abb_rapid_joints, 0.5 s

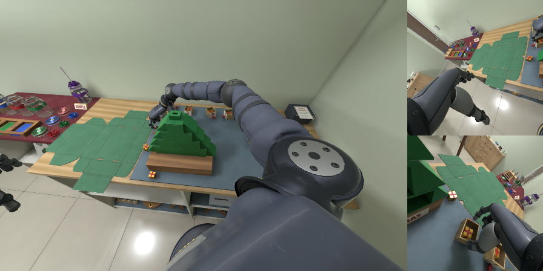R joints 78 36 -97 55 123 -49 -58, 666 -224 69, 0 0 -100, 49 87 0, 34, tips 12 14 124, 21 80 125, 7 45 63, -10 43 56, -22 42 51. L joints 112 56 -90 130 76 -86 74, 460 180 332, 0 0 -100, -100 0 0, 96, tips 15 12 123, 21 -106 124, 4 -106 125, -13 -107 122, -28 -104 102. Torso joints 750. Base. Head -42 50. Camera 108 -51 617, 48 -43 -77, -67 -74 0
T_ROB_R: MoveAbsJ [78.5,36.2,-97.1,55.1,122.6,-48.5,-57.8], vmax, fine, tool0;
T_ROB_R: g_MoveTo 34.0;
T_ROB_R: Set_thumb [11.9,13.7,124.0];
T_ROB_R: Set_index [20.5,80.2,125.0];
T_ROB_R: Set_middle [6.9,45.3,62.6];
T_ROB_R: Set_ring [-9.7,42.8,55.9];
T_ROB_R: Set_little [-22.1,41.6,51.0];
T_ROB_L: MoveAbsJ [112.4,55.9,-90.2,129.5,75.9,-85.8,74.3], vmax, fine, tool0;
T_ROB_L: g_MoveTo 96.0;
T_ROB_L: Set_thumb [15.1,12.0,123.1];
T_ROB_L: Set_index [21.1,-105.7,124.2];
T_ROB_L: Set_middle [4.0,-106.2,125.3];
T_ROB_L: Set_ring [-12.5,-106.9,121.5];
T_ROB_L: Set_little [-28.1,-104.4,102.2];
Set_torso [750.3];
Set_base [0.0,0.0,0.0];
Set_head [-41.8,49.9];

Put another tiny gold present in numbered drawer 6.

T_ROB_R: MoveAbsJ [81.4,36.7,-96.0,56.5,123.4,-54.5,-59.9], vmax, fine, tool0;
T_ROB_R: g_MoveTo 24.3;
T_ROB_R: Set_thumb [15.2,20.5,124.0];
T_ROB_R: Set_index [14.9,73.7,125.0];
T_ROB_R: Set_middle [5.9,43.3,74.6];
T_ROB_R: Set_ring [-9.7,39.8,65.9];
T_ROB_R: Set_little [-21.1,38.6,60.0];
T_ROB_L: MoveAbsJ [112.4,55.9,-90.2,129.6,75.9,-85.8,74.3], vmax, fine, tool0;
